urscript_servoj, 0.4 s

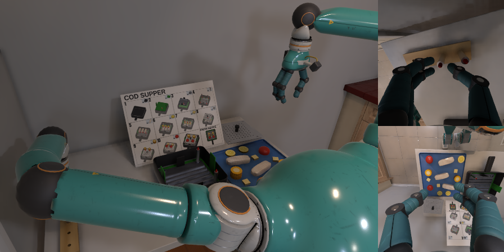R joints 8 147 48 104 -30 95 140, 321 -188 359, 0 0 -100, 0 100 0, 50, tips 0 -34 146, 12 33 147, -12 33 147. L joints 118 94 -114 84 -74 80 -12, 459 526 77, -9 8 -99, 93 -35 -12, 25, tips 0 21 146, 12 -21 147, -12 -20 146. Torso joints 439. Base. Camera -214 461 712, 75 -40 -52, -47 -88 0
servoj([0.1460, 2.5576, 0.8350, 1.8067, -0.5308, 1.6582, 2.4350]) # right
rq_move(154) # right
set_thumb([0.000, -0.034, 0.146]) # right
set_index([0.012, 0.033, 0.147]) # right
set_middle([-0.012, 0.033, 0.147]) # right
servoj([2.0588, 1.6446, -1.9821, 1.4742, -1.2845, 1.3951, -0.2122]) # left
rq_move(205) # left
set_thumb([0.000, 0.021, 0.146]) # left
set_index([0.012, -0.021, 0.147]) # left
set_middle([-0.012, -0.020, 0.146]) # left
set_torso([0.439])
set_base([0.000, 0.000, 0.0000])

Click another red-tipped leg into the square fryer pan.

rq_move(228) # left
set_thumb([0.000, 0.015, 0.146]) # left
set_index([0.012, -0.014, 0.147]) # left
set_middle([-0.012, -0.015, 0.146]) # left
